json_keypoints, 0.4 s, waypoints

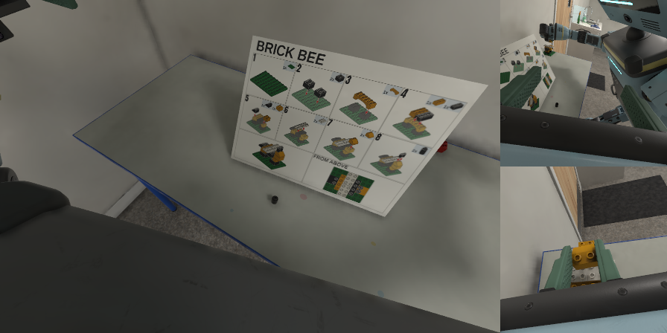R 526 -711 131, -15 -82 -55, -98 19 0, 30. L 377 323 370, -13 -99 -7, -99 13 0, 110. Base. Camera 210 18 449, 52 14 -84, 26 -97 0
{"right": {"points": [544.1, -612.3, 196.8, 550.4, -715.6, 131.0, 501.0, -706.3, 130.9]}, "left": {"points": [393.0, 442.0, 378.2, 312.6, 332.0, 369.8, 441.4, 314.7, 370.1]}, "base": [0.0, 0.0, 0.000]}

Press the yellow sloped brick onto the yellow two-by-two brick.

{"right": {"points": [554.3, -622.6, 173.3, 536.8, -722.3, 108.1, 517.3, -716.7, 108.0]}, "left": {"points": [392.6, 441.8, 378.2, 312.2, 331.8, 369.9, 441.1, 314.4, 370.2]}, "base": [-0.1, -0.2, 0.000]}
